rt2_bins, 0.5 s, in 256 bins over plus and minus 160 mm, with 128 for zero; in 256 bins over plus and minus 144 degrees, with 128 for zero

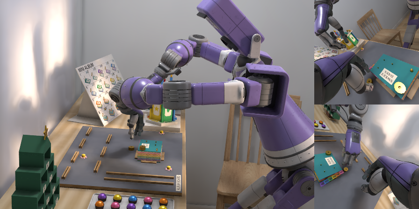R 481 -103 173, 0 1 -100, 90 43 0, 13, tips 15 33 124, 23 61 125, 6 61 125, -10 41 66. L 514 40 94, 0 0 -100, 37 93 0, 32, tips 15 -23 124, 24 -71 125, 6 -70 125, -10 -40 66. Base. Camera 365 1854 763, 4 -96 -28, -100 -5 6

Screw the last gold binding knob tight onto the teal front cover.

0 128 128 128 128 128 128 217 128 128 128 128 128 128 128 128 128 128 128 128 138 110 118 128 128 153 169 128 128 128 128 128 128 128 128 128 128 128 128 128 128 128
